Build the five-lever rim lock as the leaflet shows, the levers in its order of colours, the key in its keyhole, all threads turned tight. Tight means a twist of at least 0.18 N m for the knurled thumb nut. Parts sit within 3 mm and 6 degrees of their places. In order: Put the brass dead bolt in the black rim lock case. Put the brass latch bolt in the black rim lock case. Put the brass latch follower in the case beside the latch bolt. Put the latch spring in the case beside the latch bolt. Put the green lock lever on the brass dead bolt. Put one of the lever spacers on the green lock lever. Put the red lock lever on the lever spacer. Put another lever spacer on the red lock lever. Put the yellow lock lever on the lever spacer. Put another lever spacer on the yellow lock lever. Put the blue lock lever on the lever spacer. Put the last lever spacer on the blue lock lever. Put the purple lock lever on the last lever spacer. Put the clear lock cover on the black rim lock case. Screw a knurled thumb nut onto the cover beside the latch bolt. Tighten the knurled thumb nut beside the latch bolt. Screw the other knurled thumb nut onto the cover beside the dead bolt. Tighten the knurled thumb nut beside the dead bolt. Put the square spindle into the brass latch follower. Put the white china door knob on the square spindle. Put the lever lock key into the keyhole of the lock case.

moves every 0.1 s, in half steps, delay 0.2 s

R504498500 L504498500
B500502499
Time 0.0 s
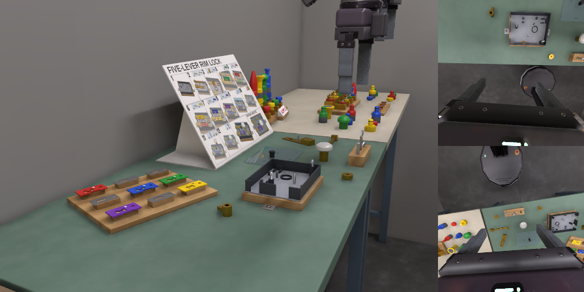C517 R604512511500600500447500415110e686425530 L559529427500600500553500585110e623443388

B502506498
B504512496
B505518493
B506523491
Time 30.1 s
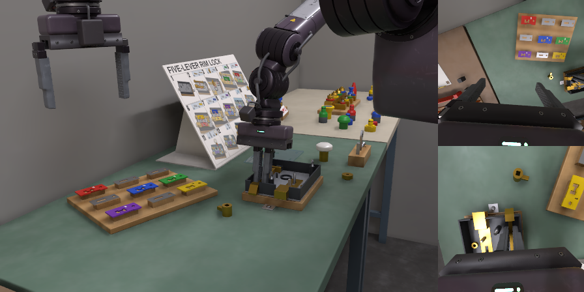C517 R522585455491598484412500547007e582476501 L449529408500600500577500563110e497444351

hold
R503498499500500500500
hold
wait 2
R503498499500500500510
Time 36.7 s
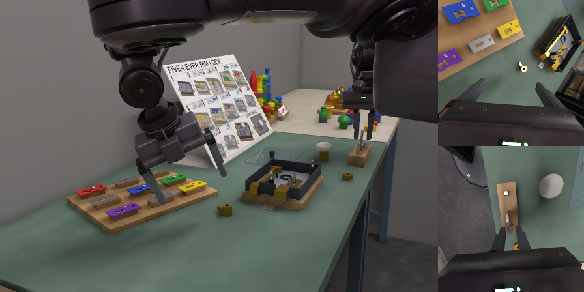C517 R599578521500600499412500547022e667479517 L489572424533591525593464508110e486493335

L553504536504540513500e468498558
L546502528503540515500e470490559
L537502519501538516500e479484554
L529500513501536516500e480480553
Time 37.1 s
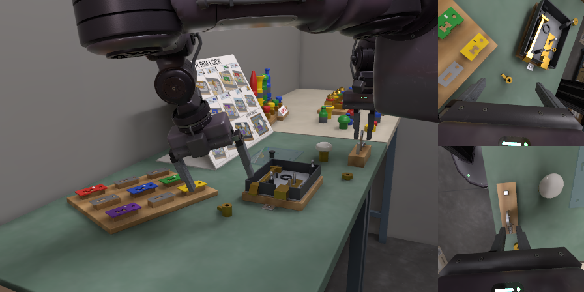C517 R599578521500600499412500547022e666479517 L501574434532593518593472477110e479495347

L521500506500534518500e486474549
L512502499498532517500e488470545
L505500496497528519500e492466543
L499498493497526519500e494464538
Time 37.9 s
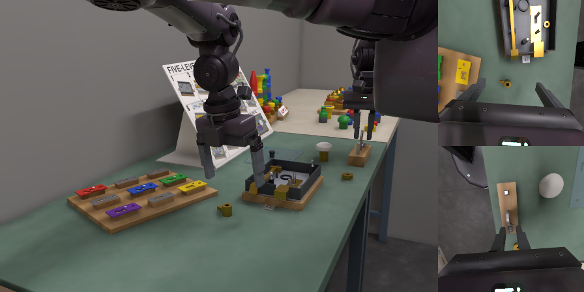C517 R599578521500600499412500547022e667479517 L506574435512599504577494437110e474483366

L489496490497510510500e503480517
L491496491498508508500e503480515
L493498492499506506500
L496498495498504504500
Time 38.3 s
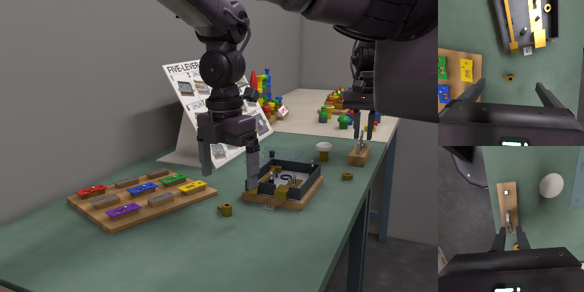C517 R599578521500600499412500547022e667479517 L503573434503600501570499429110e474477370

hold
hold
hold
hold
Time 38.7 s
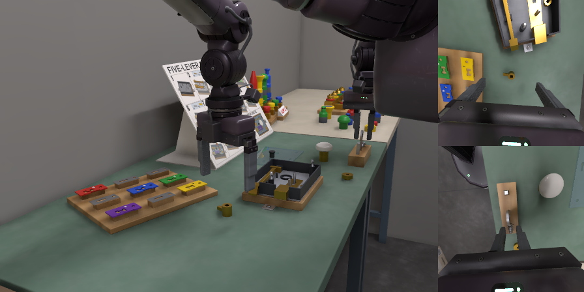C517 R599578521500600499412500547022e667479517 L502573433500600500569500427110e474476371

hold
L502500496
L503498495
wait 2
L499502497500500500460
L498518499501500503460
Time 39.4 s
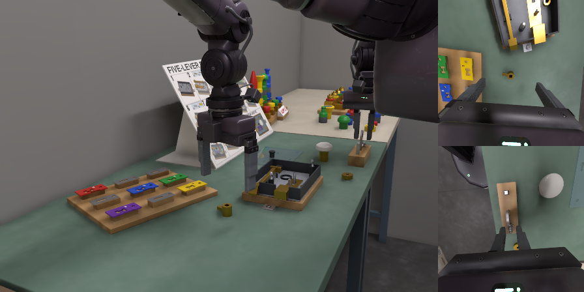C517 R599578521500600499412500547022e667479517 L503573433501600500569500427110e474476371

L498536499501500503460
L501538498
L501532498e495526506
L501518498500500500460e495524504
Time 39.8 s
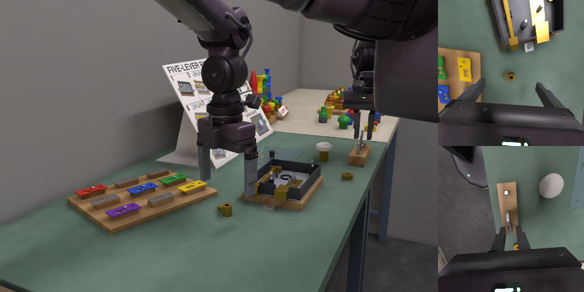C517 R599578521500600499412500547022e667479517 L502577433499600500569500427110e474477372

L500506496500500500460e499506502
L501500498502500501463e500498500
hold
hold
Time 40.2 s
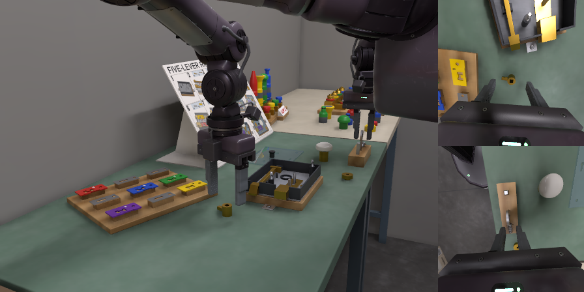C517 R599578521500600499412500547022e667479517 L502582433499600500569500427058e473481373

hold
L502510496498502499500
L503522495
L502524496499502497500
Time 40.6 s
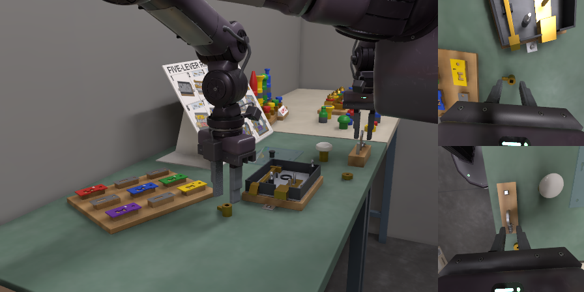C517 R599578521500600499412500547022e667480517 L502582433499600500569501427036e473481373

L501520498e497518501
L501510498
hold
hold
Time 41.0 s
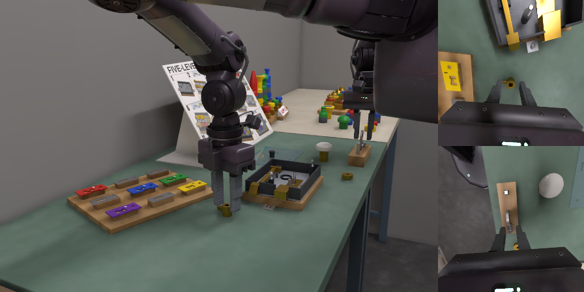C517 R599578521500600499412500547022e667480517 L503587432501600499568499426036e473484374

L501500498502500501464
hold
hold
L501498498
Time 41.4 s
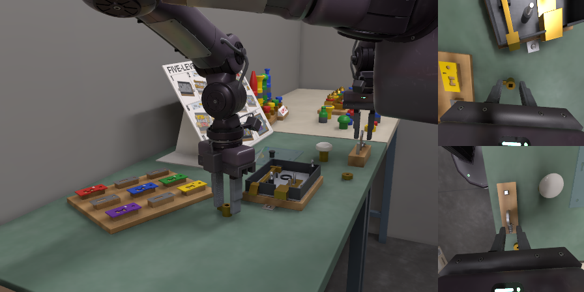C517 R599578521500600499412500547022e667480517 L503588432500600500568500426036e473484374

hold
hold
hold
hold
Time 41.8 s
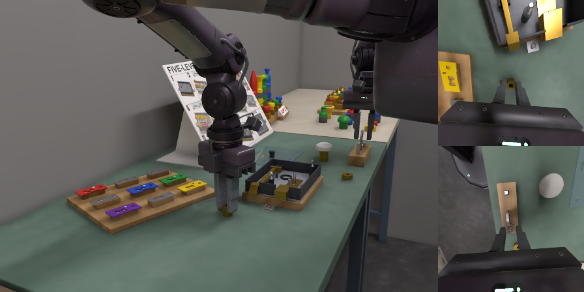C517 R599578521500600499412500547022e667480517 L503588432500600500568500426018e473484374

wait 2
L503482499
L505462503500498500500
L519444516500494500500
L534436531498488499500
L552440552497484501500
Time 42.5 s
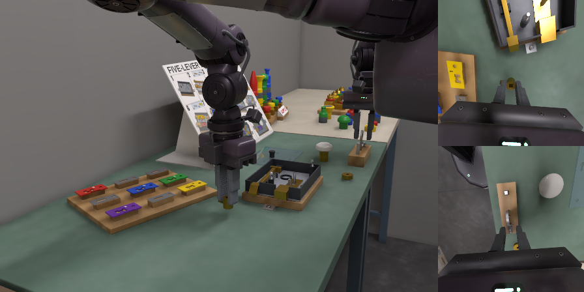C517 R599578521500600499412500547022e667480517 L503582433500600500569500427018e473483373

L567450566500482500500e512464599
L575464572500480500500e526452612
L576476575500478500500e536462615
L576488575500478500500e537484607
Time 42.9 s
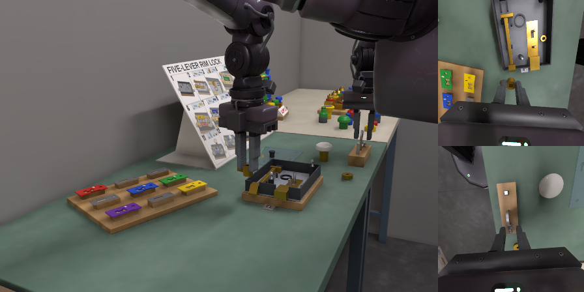C517 R599578521500600499412500547022e667479517 L516570446500600500577500436018e475476387

L574496571501480498500e543504601
L564510560501486498500e539512583
L549522545503490499500e534518565
L527536525502494501500
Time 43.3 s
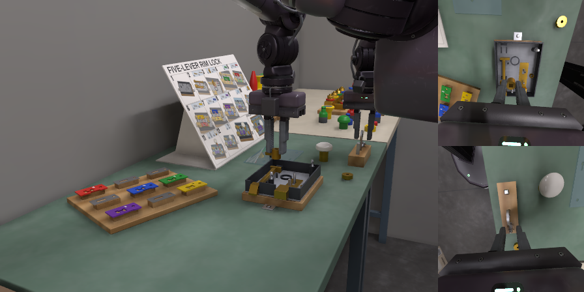C517 R599578521500600499412500547022e667479517 L532568462500600499586499449018e483471412

L510546507
L501542498
L497530496
L499514497
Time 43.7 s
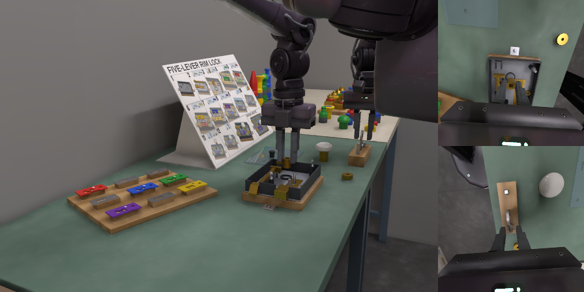C517 R599578521500600499412500547022e667479517 L538577467500600499588499452018e488476422

hold
hold
hold
hold
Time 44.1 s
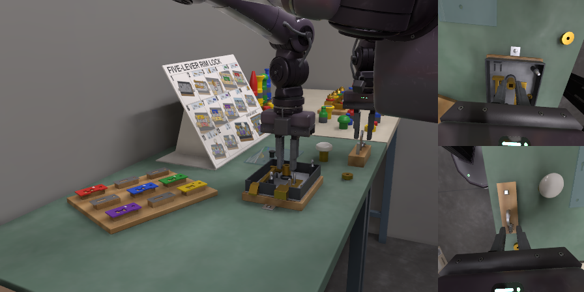C517 R599578521500600499412500547022e667479517 L538580467500600499588500452018e488479423

hold
L497498496
hold
L499498497
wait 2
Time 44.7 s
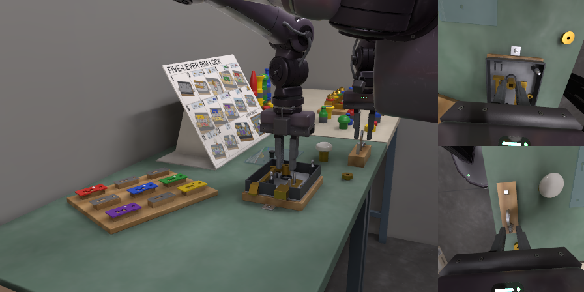C517 R599578521500600499412500547022e667479517 L537580467500600499588500452018e488479423

L501500498501500498500
L500506500503502499500
L498508499
L499510497
L501512498
L499498497
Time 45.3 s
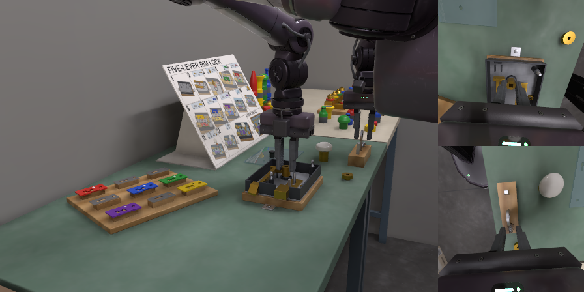C517 R599578521500600499412500547022e667479517 L537581468500600500587500451018e488479423

hold
hold
hold
hold
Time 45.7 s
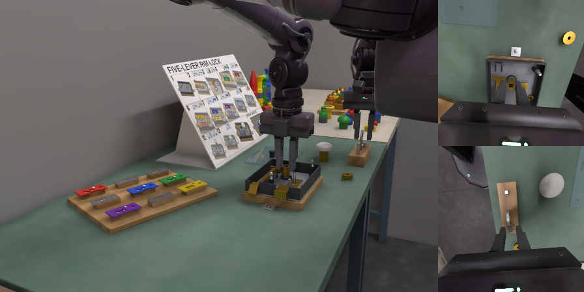C517 R599579521500600499412500547022e667479517 L537581468500600500587500451018e488479422

hold
L502500496
hold
L502502496
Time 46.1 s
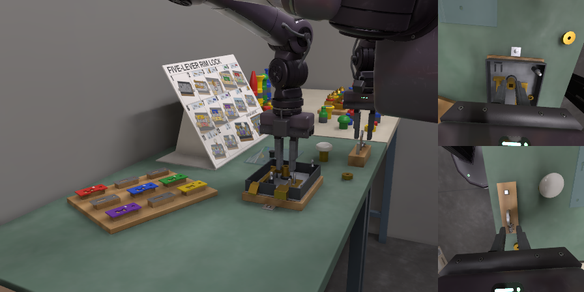C517 R599578521500600499412500547022e667479517 L537581468500600500587500451018e488479422

hold
hold
L503500495
L503502495
hold
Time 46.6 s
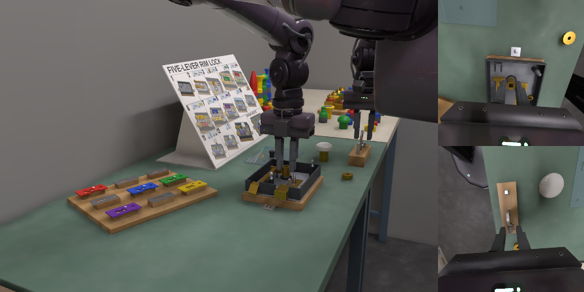C517 R599578521500600499412500547022e667479517 L537581468500600501587500451018e488479423

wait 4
L500500496
hold
hold
hold
L499500497500502500500
hold
L498500499498502499500
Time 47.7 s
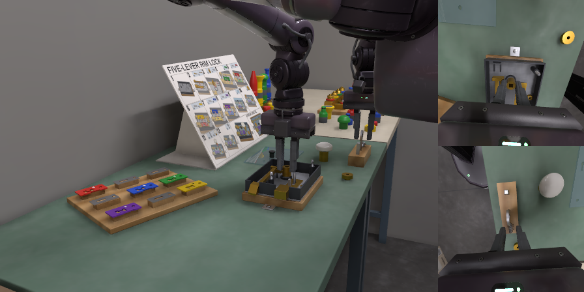C517 R599578521500600499412500547022e667479517 L538581467500600500587500451018e488479423

L498504499
L500508500
L499498497
L498498499
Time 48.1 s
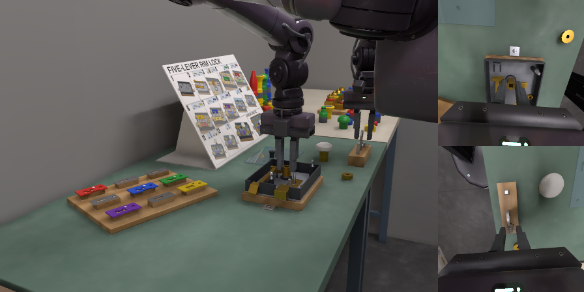C517 R599578521500600499412500547022e667479517 L538581467501600500587499450018e488479423

hold
hold
L502500496
hold
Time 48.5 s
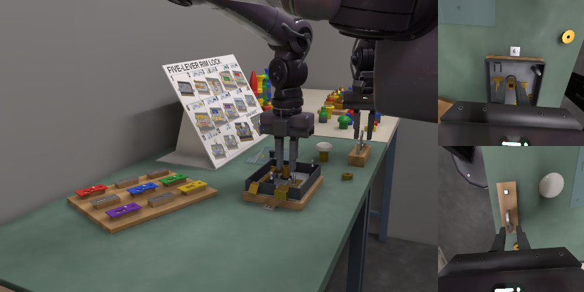C517 R599578521500600499412500547022e667479517 L537580468501600499587499450018e488479423

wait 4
L501500498
hold
L501502498
hold
L501500498
hold
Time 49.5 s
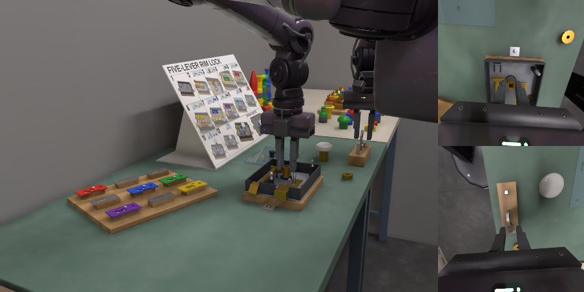C517 R599578521500600499412500547022e667479517 L538581468500600499587499450018e488479423

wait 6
L499498497
hold
L498500499503502499500
L498504499
L499508497
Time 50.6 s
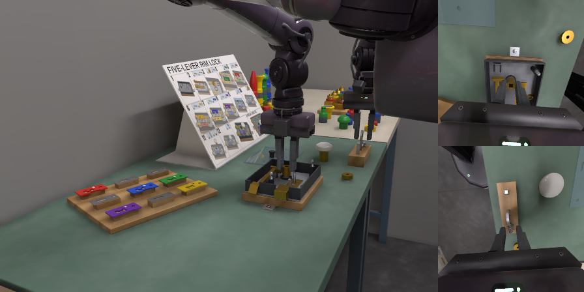C517 R599578521500600499412500547022e667479517 L538580468501600500586499450018e488479423

L499508497
L499508497
L499510497
L499500497
